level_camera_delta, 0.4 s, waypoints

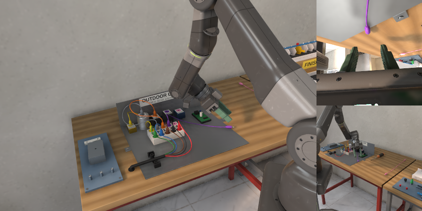R 227 490 818, 69 71 -16, 23 0 97, 45. Base. Camera 1333, -4 46 89, 100 10 0

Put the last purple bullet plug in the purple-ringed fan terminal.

R500525499500500500474
